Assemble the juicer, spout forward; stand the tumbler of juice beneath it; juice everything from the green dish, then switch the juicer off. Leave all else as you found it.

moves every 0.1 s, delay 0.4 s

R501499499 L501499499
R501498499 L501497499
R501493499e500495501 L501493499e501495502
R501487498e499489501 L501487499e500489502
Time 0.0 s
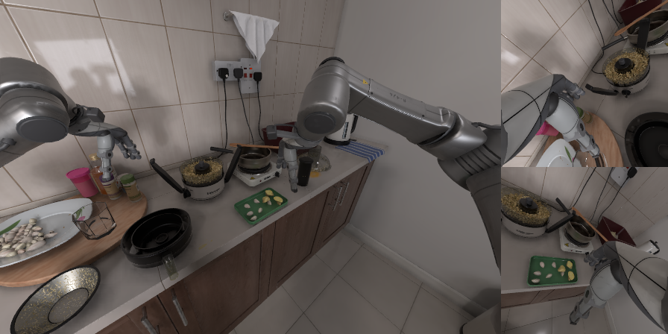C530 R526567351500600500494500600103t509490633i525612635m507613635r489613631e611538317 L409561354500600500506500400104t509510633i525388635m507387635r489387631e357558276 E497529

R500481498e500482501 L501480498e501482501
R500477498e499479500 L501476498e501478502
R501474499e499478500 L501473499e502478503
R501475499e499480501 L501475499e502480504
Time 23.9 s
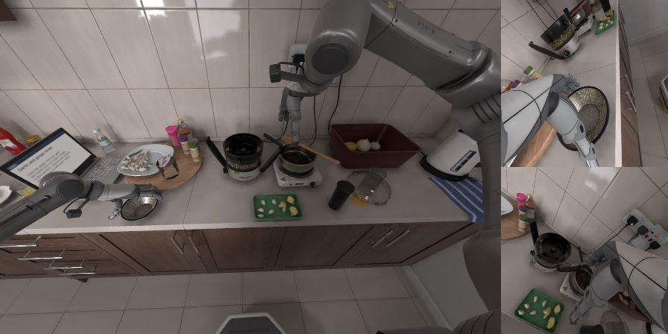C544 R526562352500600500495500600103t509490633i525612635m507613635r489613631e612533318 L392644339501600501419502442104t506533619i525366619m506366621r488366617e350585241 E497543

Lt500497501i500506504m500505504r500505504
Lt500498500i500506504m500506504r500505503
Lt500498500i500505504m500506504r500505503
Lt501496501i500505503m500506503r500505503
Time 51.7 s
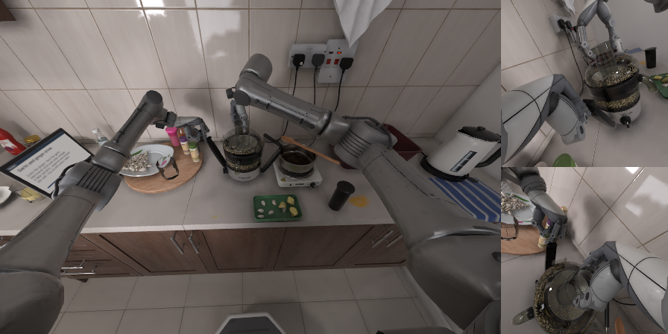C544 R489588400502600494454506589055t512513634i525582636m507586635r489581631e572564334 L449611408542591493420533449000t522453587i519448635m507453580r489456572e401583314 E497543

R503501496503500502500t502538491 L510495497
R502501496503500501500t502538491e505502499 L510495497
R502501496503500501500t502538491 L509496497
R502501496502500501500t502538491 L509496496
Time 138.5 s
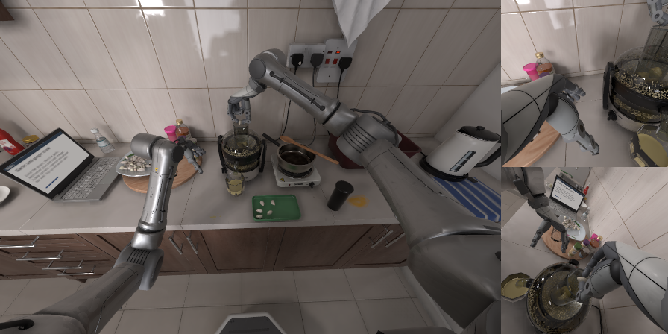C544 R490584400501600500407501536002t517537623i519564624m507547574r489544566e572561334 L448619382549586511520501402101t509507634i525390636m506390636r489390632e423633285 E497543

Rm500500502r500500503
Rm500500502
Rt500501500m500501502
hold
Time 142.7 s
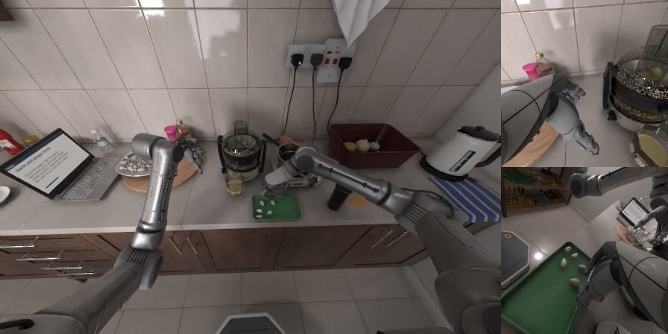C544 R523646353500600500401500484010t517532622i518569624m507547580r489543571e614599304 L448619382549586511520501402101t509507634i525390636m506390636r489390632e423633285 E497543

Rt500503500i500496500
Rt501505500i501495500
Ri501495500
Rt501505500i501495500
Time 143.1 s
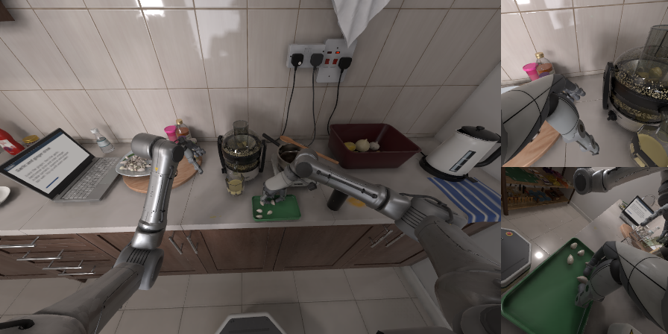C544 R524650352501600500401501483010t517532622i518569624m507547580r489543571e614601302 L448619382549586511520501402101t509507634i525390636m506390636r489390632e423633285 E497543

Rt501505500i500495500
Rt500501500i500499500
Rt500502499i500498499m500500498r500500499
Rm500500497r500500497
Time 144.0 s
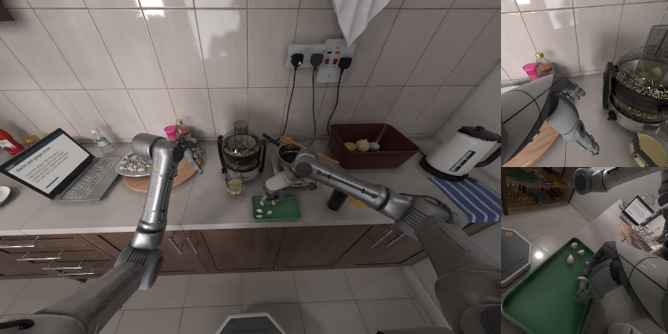C544 R524650352501600500401501483001t518538622i519563624m507547578r489544569e614601302 L448619382549586511520501402101t509507634i525390636m506390636r489390632e423633285 E497543

R500498499
R500496499
R499488501
R497477502500501500500
R493466506500504500500
R489457511500507500500
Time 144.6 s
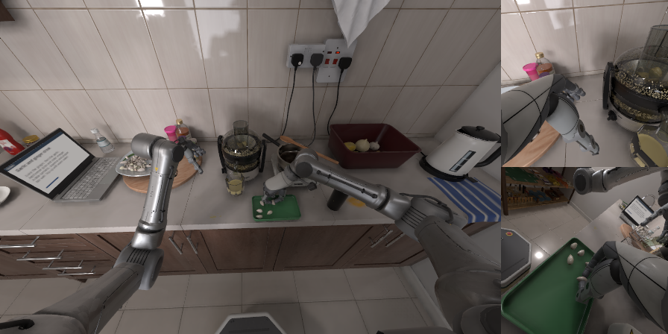C544 R524650352501600500401501483001t518538623i519563624m507547574r489545566e614601302 L448619382549586511520501402101t509507634i525390636m506390636r489390632e423633285 E497543

R486452515500508500500
R485450516500508500500
R484450517500508500500
R484451518500509500500
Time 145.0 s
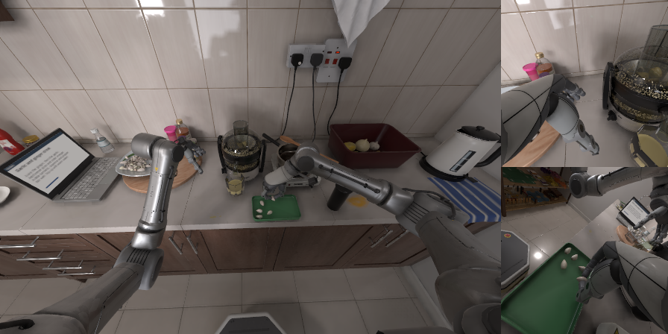C544 R522642353501600500401501486001t518538623i519563624m507547574r489545566e614597305 L448619382549586511520501402101t509507634i525390636m506390636r489390632e423633285 E497543

R484452519500509500500
R484452520500509501500
R483453521500508501500
R482454522500508500500
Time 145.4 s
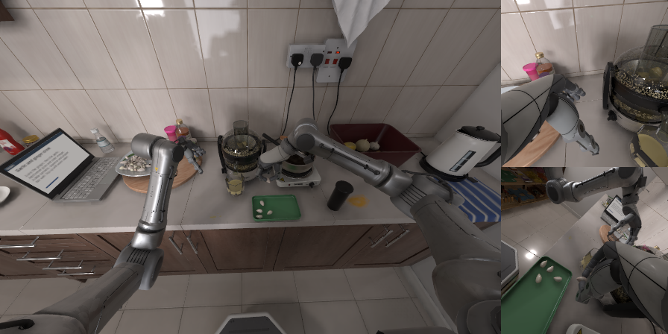C544 R517621360501600500400501498001t518538623i519563624m507547574r489545566e610588313 L448619382549586511520501402101t509507634i525390636m506390636r489390632e423633285 E497543

R482455525500509500500
R481457527501509500500
R480462530501509500500
R478467534501509500500
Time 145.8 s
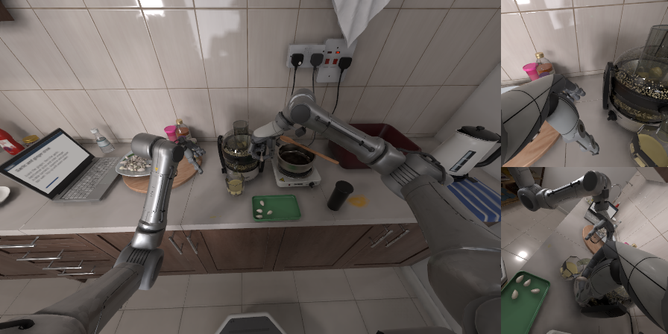C544 R510601369500600499401500511001t518538623i519563624m507547574r489545566e602578321 L448619382549586511520501402101t509507634i525390636m506390636r489390632e423633285 E497543

R476478538501508500500
R475493540501508500500
R480507534501507500500
R488517522502505500500
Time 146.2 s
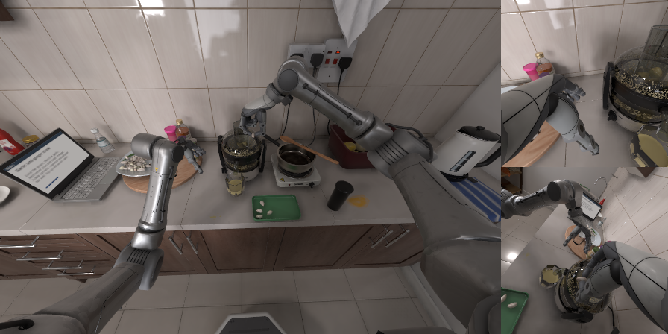C544 R502584381500600499403501523001t518538623i519563624m507547574r489545566e591566329 L448619382549586511520501402101t509507634i525390636m506390636r489390632e423633285 E497543

R495517510502503500500t500502499i501498499
Rt500499500i500499500
Ri500501500
R501500499t500499500
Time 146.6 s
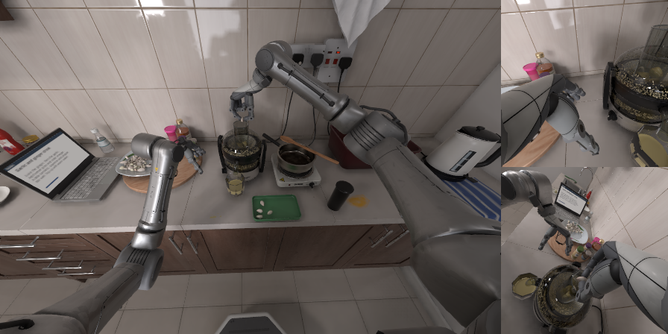C544 R492579397500600498406501534001t518538623i519563624m507547574r489545566e575559334 L448619382549586511520501402101t509507634i525390636m506390635r489390632e423633285 E497543

Rt500499500i500502500
Rt500499500
Rt499496500i499505500m500500501r500500501
R501499498t499496500m500500502r500499503
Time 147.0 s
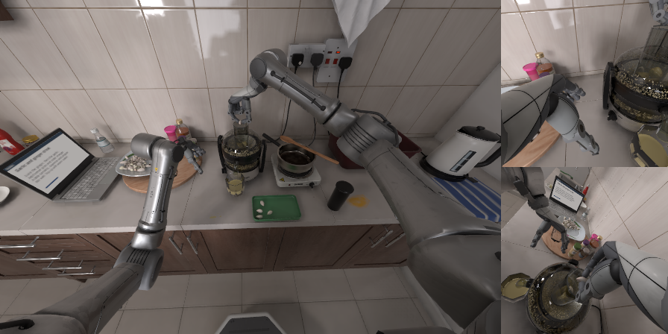C544 R490584400500600499407501537002t517537623i519563624m507547574r489545566e572561334 L448619382549586511520501402101t509507634i525390636m506390636r489390632e423633284 E497543

Ri499504499m500500505r500499504
Rm500500502
Rm500500502r500500502
Rm500500502
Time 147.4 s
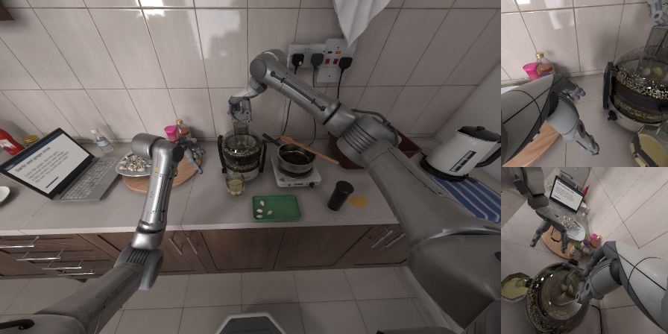C544 R490584400500600500407500536005t517535623i519566624m507547574r489545566e572561334 L448619382549586511520501402101t509507634i525390636m506390636r489390632e423633284 E497543

Rr500500501
Ri500499500m500500502
hold
hold
hold
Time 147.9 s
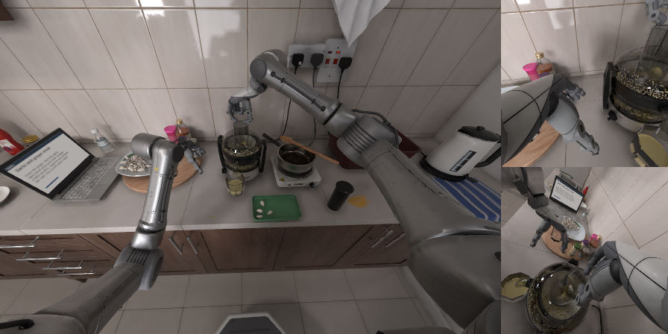C544 R490584400500600500407500537010t517532623i518570624m507547579r489544571e573561334 L448619382549586511520501402101t509507634i525390636m506390636r489390632e423633285 E497543

hold
R501499498
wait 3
R504489492500501500500e506494499
R507481483500503500500
R514482469500505500500
R520490458500507500500
R523505455500508501500
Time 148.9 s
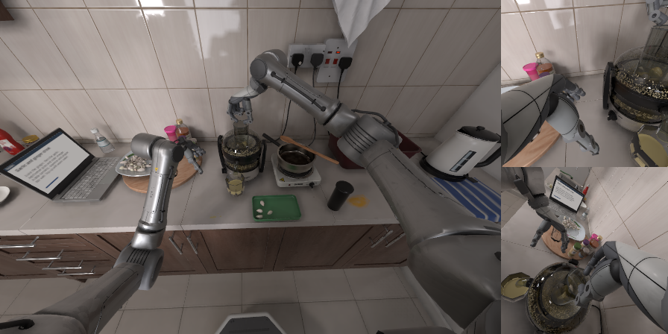C544 R491584400500600500407500537010t517532623i518570624m507547580r489544571e573561334 L448619382549586511520501402101t509507634i525390636m506390636r489390632e423633284 E497543

R522518456499509501500
R521529460499509500500
R519535463499508500500
R518539466499508500500
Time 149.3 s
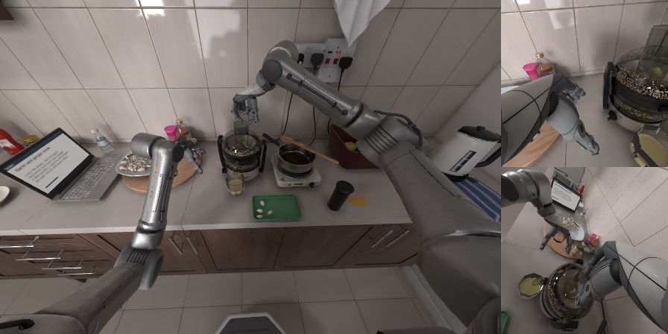C544 R497578387500600501410500544010t517532623i518570624m507547580r489544571e585561332 L448619382549586511520501402101t509507634i525390636m506390636r489390632e423633285 E497543

R517541468499508500500
R516542470499508499500
R516544472499508499500
R515544473500508500500
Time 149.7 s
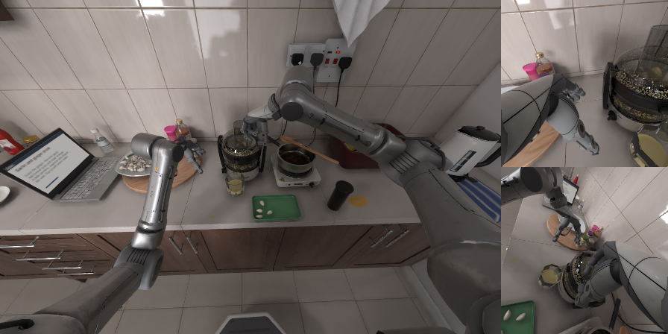C544 R505591371499600501417499555010t517532623i518570624m507547580r489544571e600571324 L448619382549586511520501402101t509507634i525390636m506390636r489390632e423633285 E497543

R515545473500509500500
R515544474500509500500
R515545474499508500500
R514544475499508500500
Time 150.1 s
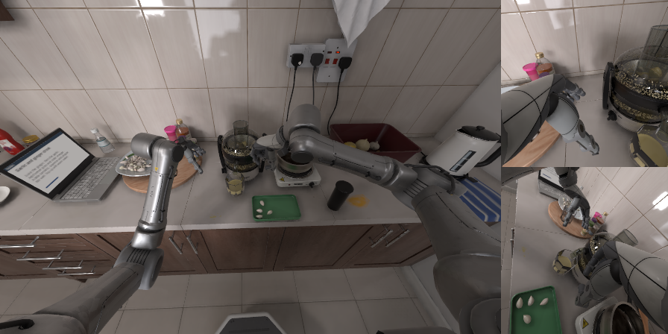C544 R512609359500600500424500565010t517532623i518570624m507547580r489544571e610584315 L448619382549586511520501402101t509507634i525390636m506390636r489390632e423633285 E497543

R513542477500507499500
R510535482500506499500
R507527487500504499500
R503515493
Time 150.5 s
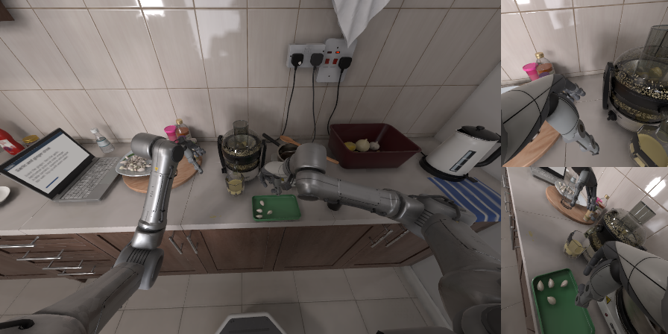C544 R519628348499600500433500574010t517532623i518570624m507547580r489544571e617598302 L448619382549586511520501402101t509507634i525390636m506390636r489390632e423633285 E497543

hold
R500500499500500500500
R500499499
R499500499
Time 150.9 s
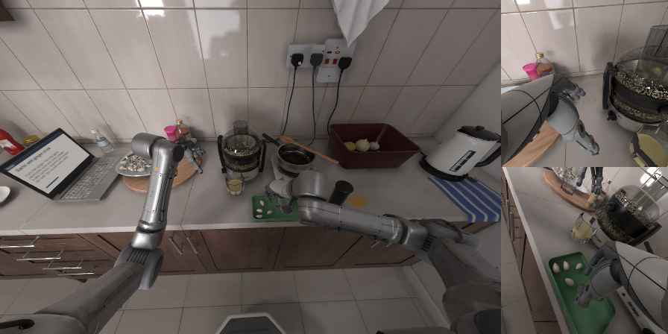C544 R523642342500600500439500579010t517532623i518570624m507547580r489544571e619608291 L448619383549586511520501402101t509507634i525390636m506390636r489390632e423633285 E497543

R493506496
R488513493501501500500
R490517496
R494517500
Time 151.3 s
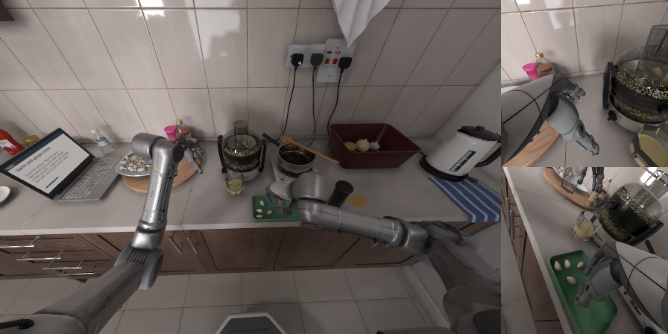C544 R523643342500600500439500579010t517532623i518570624m507547580r489544571e620609290 L448619383549586511520501402101t509507634i525390636m506390636r489390632e423633285 E497543

R498510501
R499503499
hold
Rt500503499i500498500
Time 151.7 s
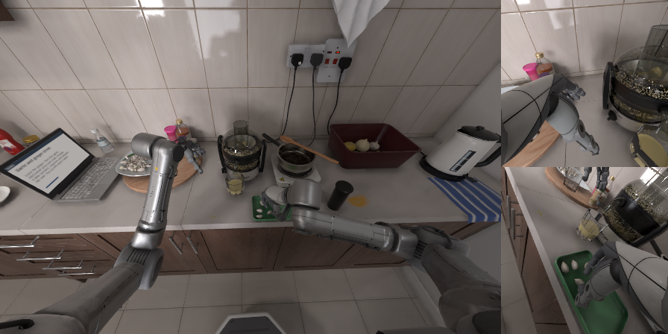C544 R520648341500600501440500580010t517532623i518570624m507547580r489544571e616614289 L448619383549586511520501402101t509507634i525390636m506390636r489390632e423633285 E497543

Rt501506499i501495500
Rt501506500
Rt501505500i501495500
Rt501504500i500495500
Rt500502500i500498500
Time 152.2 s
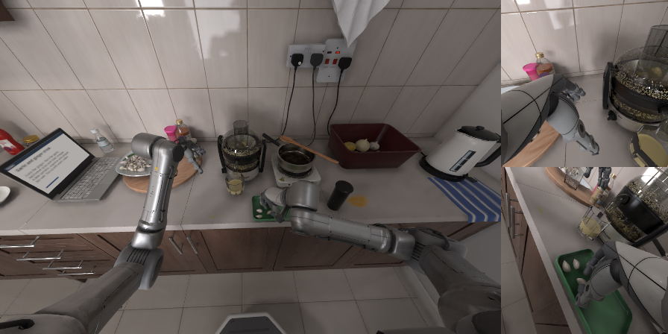C544 R519650341500600500440500580010t517532623i518569624m507547580r489544571e615615288 L448619383549586511520501402101t509507634i525390636m506390636r489390632e423633285 E497543

Rt500503499i500498499m500500499r500500499
Rm500500497r500500497
Rt500504499i500497499m500500496
Rr500500497
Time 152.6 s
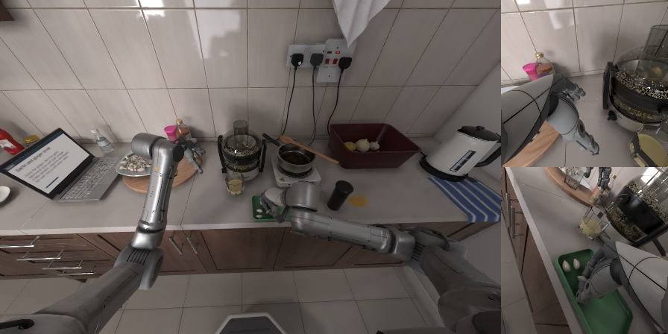C544 R519650341500600500440500580001t518538622i519564624m507547580r489544571e616615288 L448619383549586511520501402101t509507634i525390636m506390636r489390632e423633285 E497543

Rm500500497r500501498
Rr500501498
hold
hold
hold
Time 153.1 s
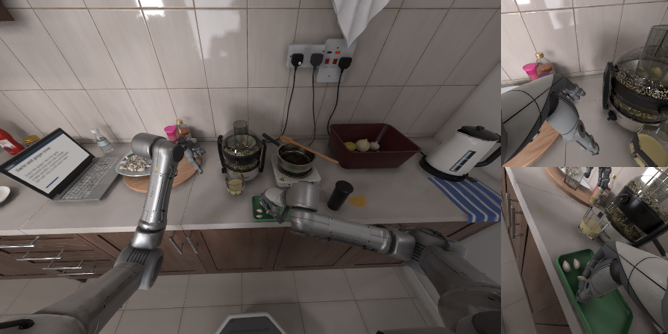C544 R519650341500600501440499580000t518539622i519563624m507547576r489544567e616615288 L448619383549586511520501402101t509507634i525390636m506390636r489390632e423633285 E497543

R499500500
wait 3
R500497499
R500493500
R498482503
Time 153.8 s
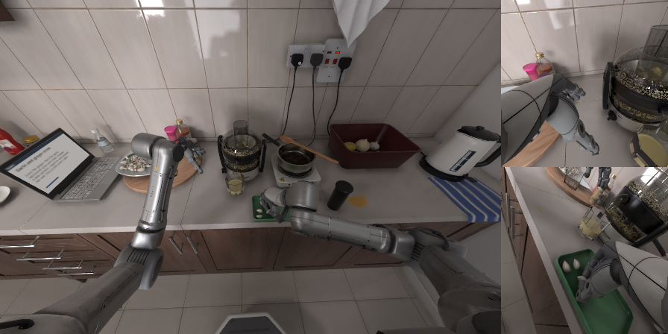C544 R519650341500600501440499580000t518539623i519563624m507547574r489545566e615615288 L448619383549586511520501402101t509507634i525390636m506390636r489390632e423633285 E497543

R496471506500502500500
R494461514500504500500e492481527
R491455521500505500500
R490451525500505500500
R489451526500505500500
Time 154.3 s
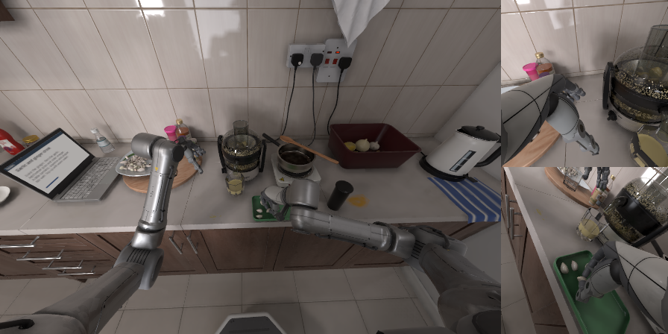C544 R519647342500600501440499580000t518539623i519563624m507547574r489545566e615614290 L448619383549586511520501402101t509507634i525390636m506390636r489390632e423633285 E497543

R489451526500506500500
R488451525500506500500
R488452526500505500500
R487453527500505500500
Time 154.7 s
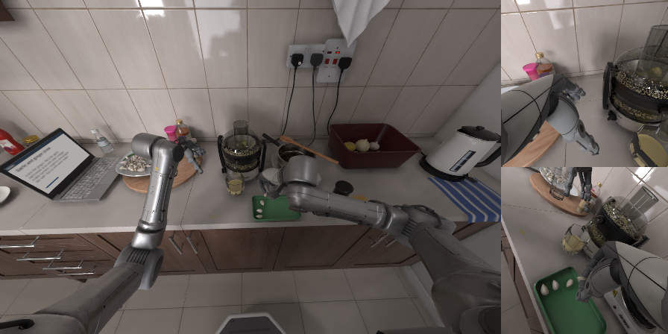C544 R515629350500600500445499584000t518539623i519563624m507547574r489545566e610605302 L448619383549586511520501402101t509507634i525390636m506390636r489390632e423633285 E497543

R487454528501506500500
R486454528501506500500
R485456530501506500500
R483458532500506500500
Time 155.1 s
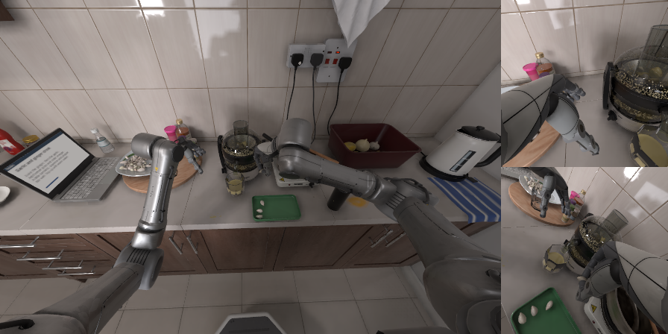C544 R511609361500600500452500588000t518539623i519563624m507547574r489545566e602594315 L448619382549586511520501402101t509507634i525390636m506390636r489390632e423633285 E497543

R481463536500506500500
R479469539501505500500t500503499i501496499m500500499
R478484541501505500500t499503499e467476512
R478498541502505500500t499503499
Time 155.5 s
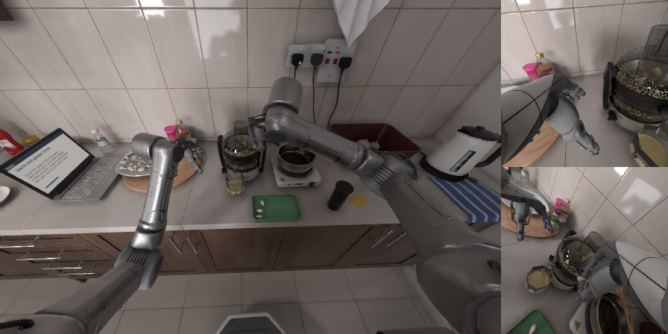C544 R505590374500600500460500592000t518539623i519563624m507547574r489545566e590580326 L448619382549586511520501402101t509507634i525390636m506390636r489390632e423633285 E497543

R484512530502504500500t499504498
R491519517501503500500t499503499i500498499
R497515507t500501500i500499500
Rt500499500i500501500
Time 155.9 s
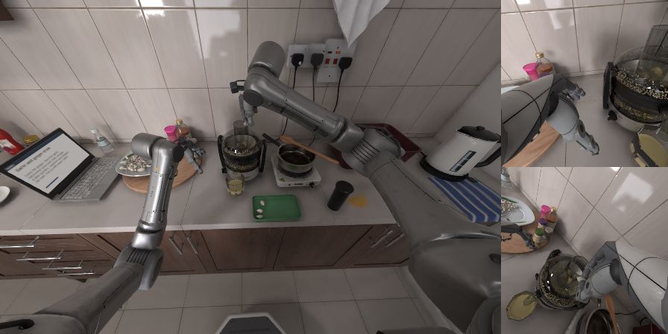C544 R496578390500600499467501594000t518539623i519563624m507547574r489545566e576568333 L448619382549586511520501402101t509507634i525390636m506390636r489390632e423633285 E497543

hold
Rt500499500i500501500
Rt499496500i499503500m500500503r500499502
Rt499493500i499506500m500500504r500499504
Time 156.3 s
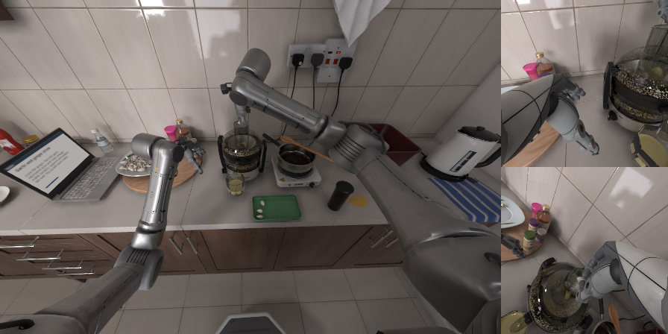C544 R491584399500600499471502596000t518539623i519563624m507547574r489545566e569568334 L448619382549586511520501402101t509507634i525390636m506390636r489390632e423633284 E497543

Rm500500505r500499504
Rm499500502r500500503
Rt500499500m499500502
hold
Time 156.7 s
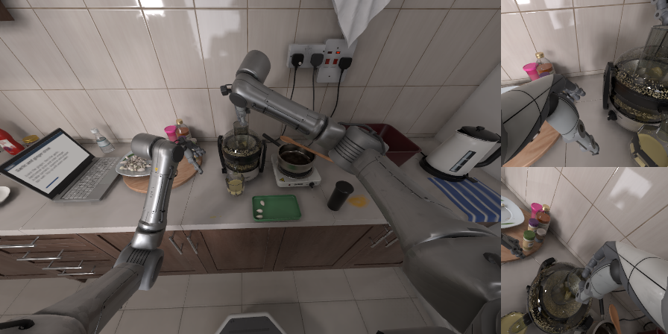C544 R491584400500600499471501596002t517537623i519565624m507547574r489544566e569568334 L448619382549586511520501402101t509507634i525390636m506390636r489390632e423633285 E497543

hold
Ri500500499m500500501
hold
R501499498
hold
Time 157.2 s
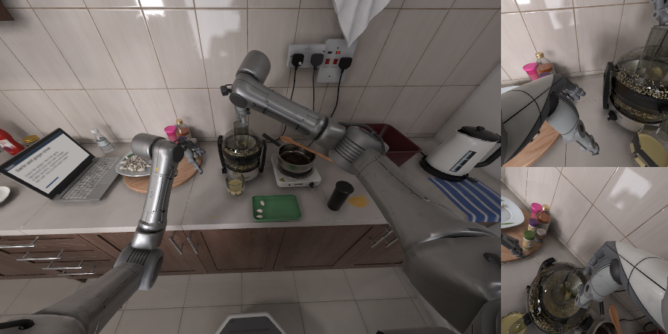C544 R491584400500600499471501596010t517532623i518570624m506547580r489544571e569568334 L448619382549586511520501402101t509507634i525390636m506390636r489390632e423633285 E497543

hold
R501499499
hold
R502497498
R504488491501503500500
R508480482501507500500
R516482468500512500500
R522491457499516500500e521498497
R523509455500518500500e531494495
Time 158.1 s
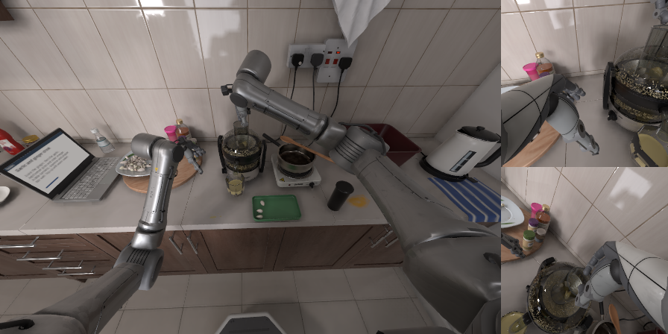C544 R492583399500600499472501596010t517532623i518570623m506547580r489544571e569568333 L448619382549586511520501402101t509507634i525390636m506390635r489390632e423633284 E497543

R522527458499518500500e533491494
R519540462498518500500e528492494
R517545467498519499500e519490496
R514548470499519499500e514489497
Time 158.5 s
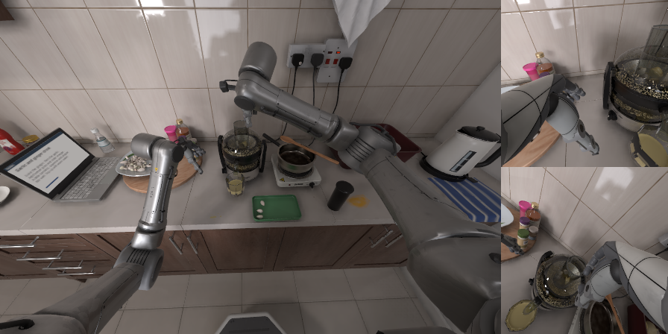C544 R498578386499600501490499600010t517532623i518570623m506547580r489544571e575567333 L448619382549586511520501402101t509507634i525390636m506390636r489390632e423633285 E497543

R513549471499519500500e509490498
R513549472499518500500e503489500
R513549473499518499500e497491502
R512549474499518499500e493494503
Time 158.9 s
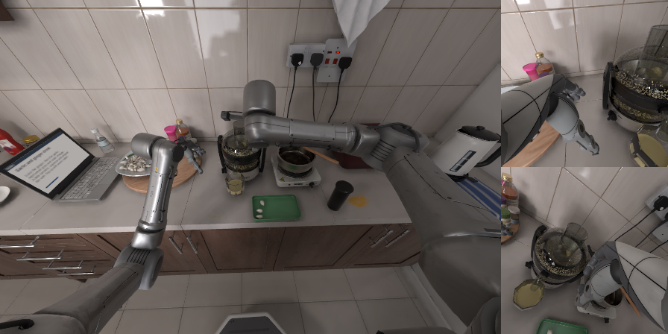C544 R505594371499600501517499599010t517532623i518570623m506547580r489544571e587564331 L448619382549586511520501402101t509507634i525390636m506390636r489390632e423633285 E497543

R511549474499518500500e489494504
R511549474499518500500e486503504
R510547476500518500500e487520502
R508538481500514500500
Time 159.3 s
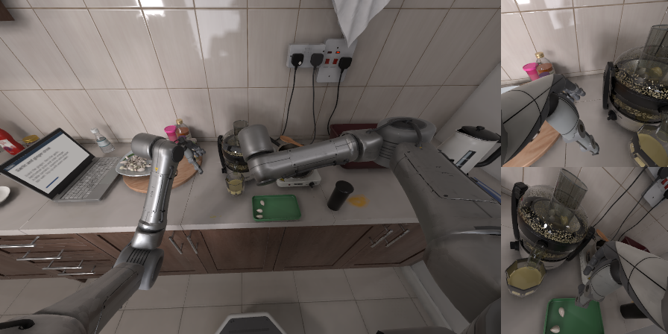C544 R511616360500600501542499591010t517532623i518570623m506547580r489544571e589560330 L448619382549586511520501402101t509507634i525390636m506390636r489390632e423633285 E497543

R506529487499509500500
R503515493499505500500
R501505497
hold
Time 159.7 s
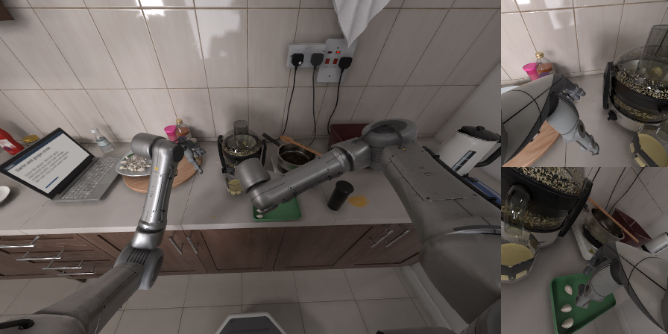C544 R515636350500600501564500577010t517532623i518570623m506547580r489544571e584562332 L448619382549586511520501402101t509507634i525390636m506390636r489390632e423633285 E497543

hold
hold
hold
R494506504501499500500
